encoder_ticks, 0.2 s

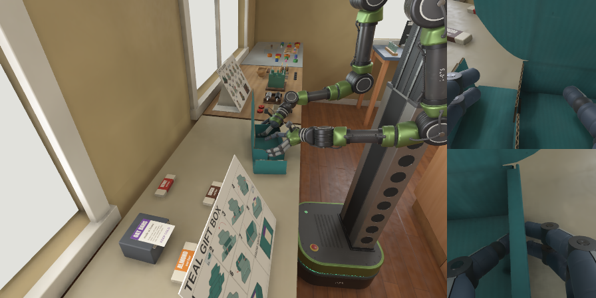R joints -7 -16 97 52 -49 54, 497 -114 876, 69 2 -72, 4 -100 1, 3, tips 0 -11 144, 12 9 145, -12 9 145. L joints -18 -28 105 73 -21 28, 464 106 946, 91 5 -41, 6 -100 2, 90, tips 0 55 145, 12 -52 147, -12 -52 146. Torso joints 755. Base. Camera 558 1026 1554, 10 -82 -57, -99 -10 -3
1971,1869,3154,2636,1490,2663,3,0,-11,144,12,9,145,-12,9,145,1846,1734,3243,2881,1806,2365,90,0,55,145,12,-52,147,-12,-52,146,755,0,0,2048

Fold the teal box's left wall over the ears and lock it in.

1972,1864,3135,2671,1515,2608,0,0,19,125,12,-13,133,-12,-11,134,1966,1722,3330,2765,1594,2521,90,0,55,145,12,-53,147,-12,-53,146,755,0,0,2048
